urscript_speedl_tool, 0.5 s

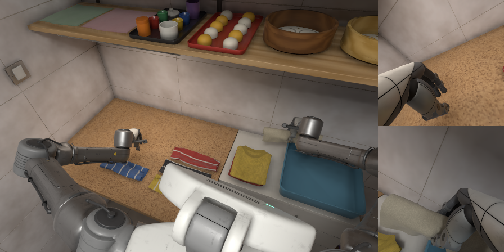R 443 834 774, -10 98 16, 41 -10 91, 22, tips 13 20 135, 26 60 137, 6 56 135, -11 60 130. L -313 900 803, -1 100 10, 8 10 -99, 22, tips 15 -32 134, 26 -70 135, 6 -70 135, -11 -44 71. Base. Camera 1806, -4 69 72, 100 5 0

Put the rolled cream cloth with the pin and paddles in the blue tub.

speedl(in_tool([-0.073, 0.010, -0.007, 0.01, 0.00, 0.00]), a=5) # right
rq_move(237) # right
set_thumb([0.000, 0.000, 0.000]) # right
set_index([0.000, 0.000, 0.000]) # right
set_middle([0.000, 0.000, 0.000]) # right
set_ring([0.000, 0.000, 0.000]) # right
speedl(in_tool([0.000, 0.000, 0.000, 0.00, 0.00, 0.00]), a=5) # left
rq_move(200) # left
set_thumb([0.000, 0.000, 0.000]) # left
set_index([0.000, 0.000, 0.000]) # left
set_middle([0.000, 0.000, 0.000]) # left
set_ring([0.000, 0.000, 0.000]) # left
set_base([0.000, 0.000, 0.000])
